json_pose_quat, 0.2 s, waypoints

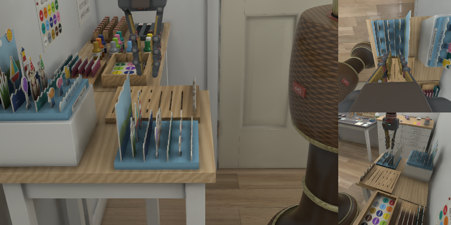R 642 121 970, 0 0 -100, 95 -31 0, 19. Camera 808 943 1261, -22 -87 -43, -96 26 -4
{"arm": {"position": [0.642, 0.121, 0.970], "rotation": [0.001, -0.811, -0.585, 0.002], "gripper": 0.019}}

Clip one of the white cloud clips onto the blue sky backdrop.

{"arm": {"position": [0.593, 0.099, 0.945], "rotation": [0.002, -0.811, -0.585, 0.004]}}
